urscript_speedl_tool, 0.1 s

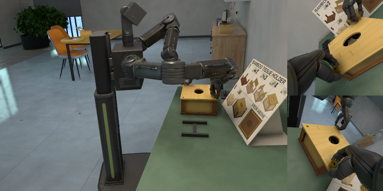R 339 482 1153, 1 100 -1, -16 1 99, 23, tips 12 21 104, 20 58 106, 5 56 105, -8 33 55, -18 33 50. L 219 481 1377, -1 100 0, -99 -1 11, 22, tips 13 -24 105, 20 -56 106, 6 -60 105, -8 -34 55, -18 -33 50. Base. Camera 592, -2 37 93, 100 6 0

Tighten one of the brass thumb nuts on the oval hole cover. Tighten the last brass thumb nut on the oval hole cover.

speedl(in_tool([-0.003, 0.005, -0.004, 0.01, -0.03, -0.11]), a=5) # right
rq_move(187) # right
set_thumb([0.000, 0.000, 0.000]) # right
set_index([0.000, 0.000, 0.000]) # right
set_middle([-0.001, -0.010, 0.001]) # right
set_ring([0.000, 0.000, 0.000]) # right
set_little([0.000, 0.000, 0.000]) # right
speedl(in_tool([0.000, 0.000, 0.000, 0.00, 0.00, 0.00]), a=5) # left
rq_move(239) # left
set_thumb([0.008, -0.063, -0.010]) # left
set_index([0.001, 0.025, 0.001]) # left
set_middle([0.000, 0.027, 0.000]) # left
set_ring([0.000, 0.000, 0.000]) # left
set_little([0.003, -0.009, -0.008]) # left
set_base([0.000, 0.000, 0.00])
